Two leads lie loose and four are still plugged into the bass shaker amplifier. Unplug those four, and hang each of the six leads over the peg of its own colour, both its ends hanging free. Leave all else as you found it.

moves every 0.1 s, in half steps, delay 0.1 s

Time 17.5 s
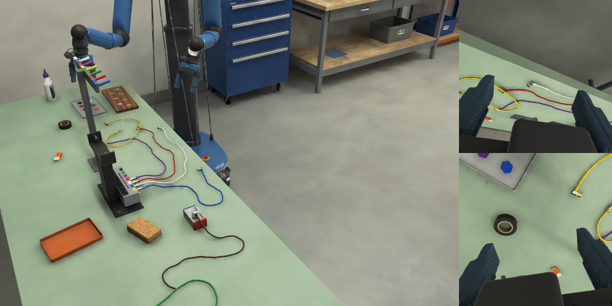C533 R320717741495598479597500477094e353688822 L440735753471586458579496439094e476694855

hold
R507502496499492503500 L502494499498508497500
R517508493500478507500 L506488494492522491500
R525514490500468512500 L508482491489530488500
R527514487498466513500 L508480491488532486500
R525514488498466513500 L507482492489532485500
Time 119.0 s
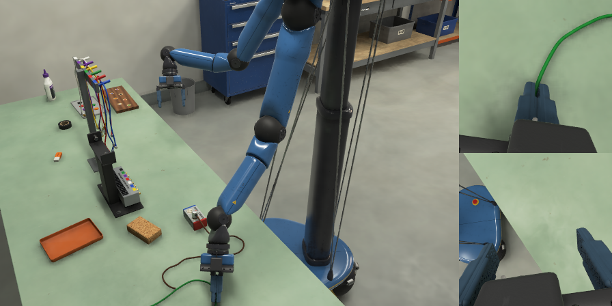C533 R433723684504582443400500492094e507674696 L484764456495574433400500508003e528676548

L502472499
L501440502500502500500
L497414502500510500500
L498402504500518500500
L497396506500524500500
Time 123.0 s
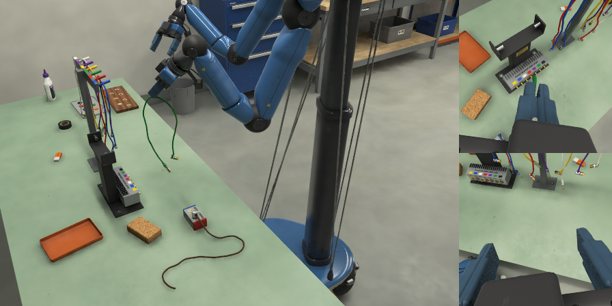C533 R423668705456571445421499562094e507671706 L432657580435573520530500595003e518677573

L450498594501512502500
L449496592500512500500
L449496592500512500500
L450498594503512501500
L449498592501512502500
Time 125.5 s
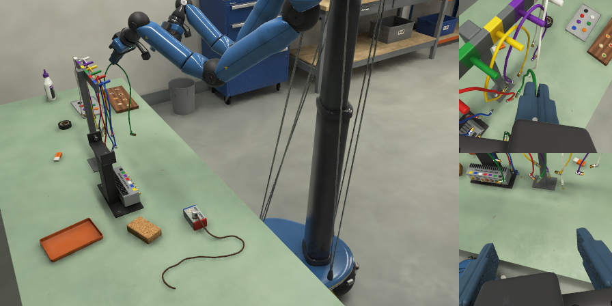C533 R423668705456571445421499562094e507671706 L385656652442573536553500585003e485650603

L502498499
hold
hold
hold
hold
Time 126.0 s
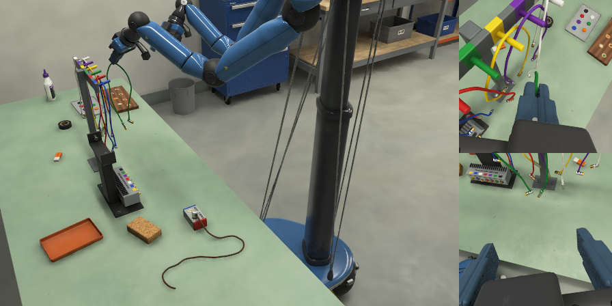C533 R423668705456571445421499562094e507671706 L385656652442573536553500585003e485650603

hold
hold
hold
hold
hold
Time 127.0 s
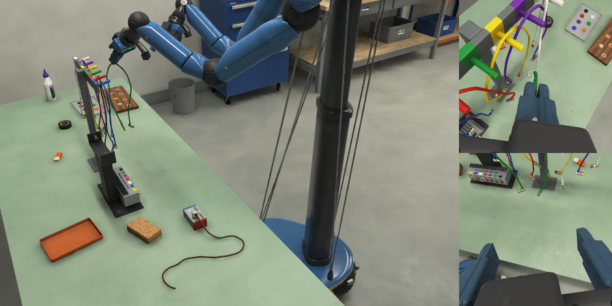C533 R423668705456571445421499562094e507671706 L385656652442573536553500585003e485650603

L481500488
L461500476
L452498473
L454498473
L458500476500506500500
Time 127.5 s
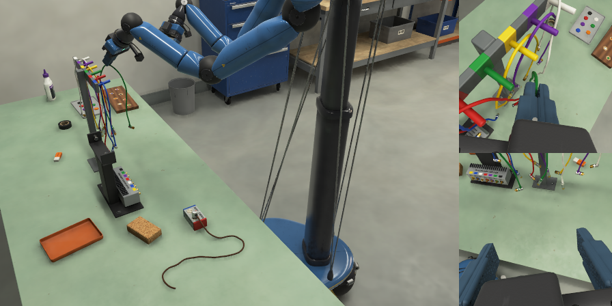C533 R423668705456571445421499562094e507671706 L378656648442573536553500585003e481646602

L465502479500514500500
L472502484500520500500
L478504485500526500500
L479504487500530500500
L480506489500528500511
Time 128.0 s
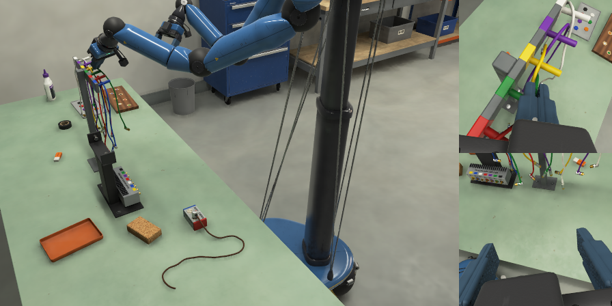C533 R423668705456571445421499562094e507671706 L369657642448573544565500576003e474637597

L489502493500516500500
hold
hold
hold
L498500497
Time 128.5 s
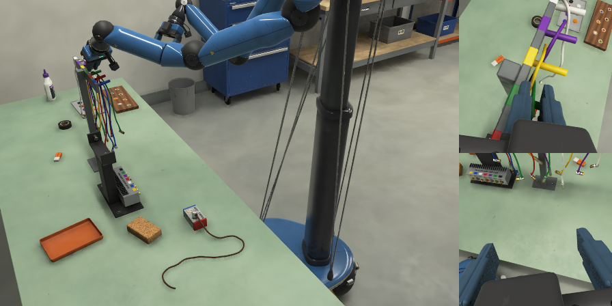C533 R423668706456571445421499562094e507671706 L366658641454573551574500567014e470630594

hold
hold
hold
L509478504
L523460512500500500508
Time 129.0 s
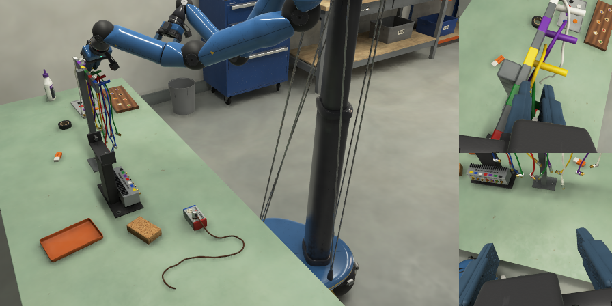C533 R423668705456571445421499562094e507671706 L366657641454573551574500567014e470631594

L551468528
L578488543500500500515
L593500548500498500500
L595502540500494500521
L594504515500486500500
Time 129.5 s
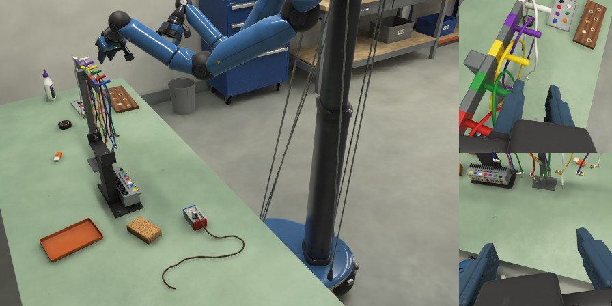C533 R423668705456571445421499562094e507671706 L384652650453573550573500568036e481647599

L591508489500476500513
L585512467500470500500
L580512454501466497513
L577512449501464497500
L575512450500464500513
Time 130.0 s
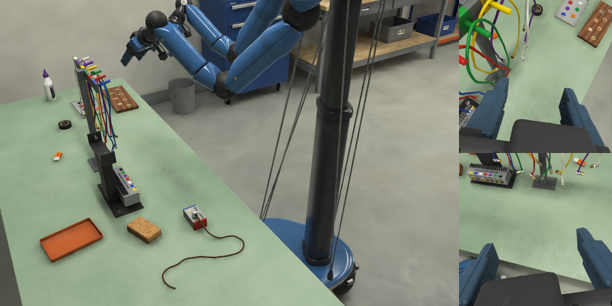C533 R423668705456571445421499562094e507671706 L407654644442573537553500585068e499664598

L575512450500464500500
L578512450499464498513
L577512449499466498500
L570512450499468498500
L544508468500478500500
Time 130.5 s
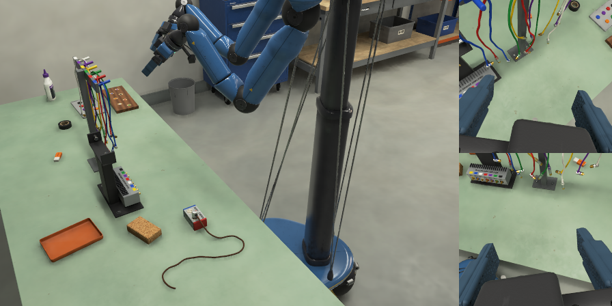C533 R423668705456571445421499562094e507671706 L426657632434573518526500596094e513673596

hold
hold
L498500501
hold
hold
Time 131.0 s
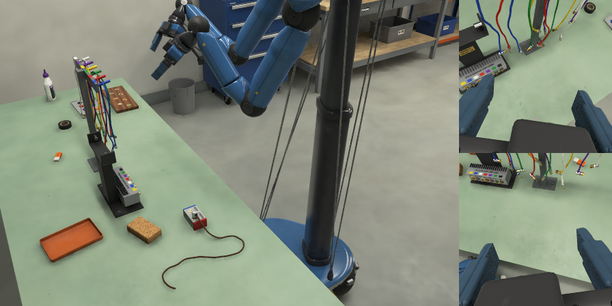C533 R423668705456571445421499562094e507671706 L432658628432573512517500599094e517675595

hold
hold
hold
hold
hold
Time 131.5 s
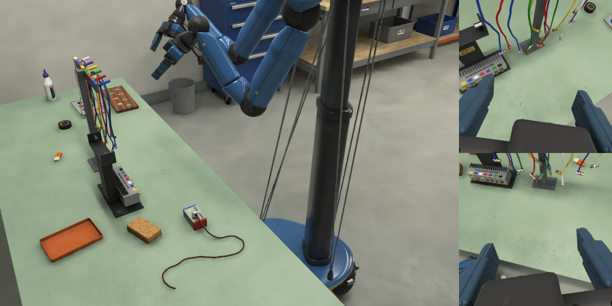C533 R423668705456571445421499562094e507671706 L432658628432573512517500599094e517675595

hold
hold
hold
hold
hold
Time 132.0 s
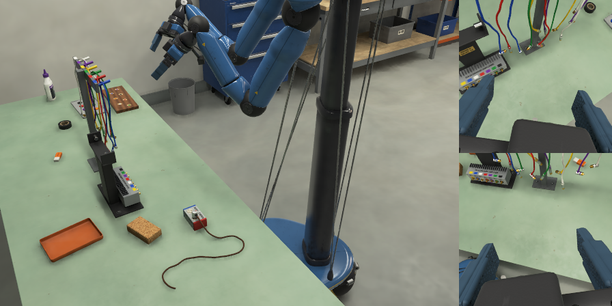C533 R423668705456571445421499562094e507671706 L432658628432573512517500599094e517675595

hold
hold
hold
hold
hold
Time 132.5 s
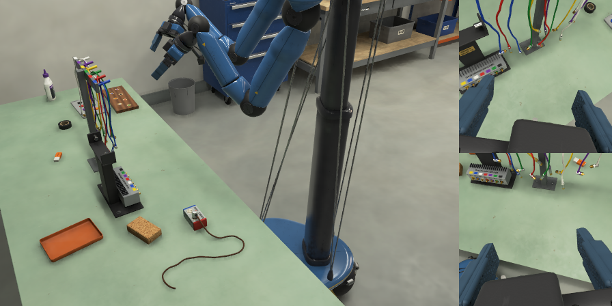C533 R423668705456571445421499562094e507671706 L432658628432573512517500599094e517675595

done
